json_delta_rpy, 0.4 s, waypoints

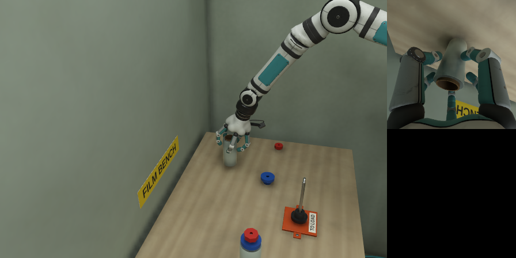R 621 -391 906, 28 -20 -94, 78 62 10, 69, tips 0 -43 146, 41 -13 146, 25 35 147, -25 35 147, -40 -13 146. Base. Camera 831 764 1675, -4 -86 -51, -99 9 -6

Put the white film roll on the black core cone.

{"arm": {"position": {"x": 0.1, "y": -0.1, "z": 0.2}, "rotation": {"roll": 0.2, "pitch": -0.2, "yaw": 0.1}, "grip": 0.25, "thumb": {"thumb_x": 0.0, "thumb_y": 11.6, "thumb_z": 0.0}, "index": {"index_x": -12.1, "index_y": 3.6, "index_z": 0.0}, "middle": {"middle_x": -7.6, "middle_y": -10.7, "middle_z": 0.0}, "ring": {"ring_x": 6.1, "ring_y": -9.0, "ring_z": 0.0}, "little": {"little_x": 12.2, "little_y": 3.9, "little_z": 0.0}}, "base": {"forward": 1.0, "left": 0.0, "turn_left": 0.0}}
